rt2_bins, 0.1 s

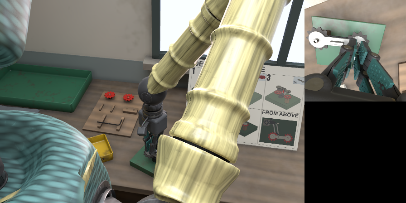R 582 -132 94, 0 0 -100, 58 81 -1, 7. Camera -182 -251 897, 77 12 -62, 15 -99 -1

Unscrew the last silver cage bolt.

0 129 130 128 128 129 170 255
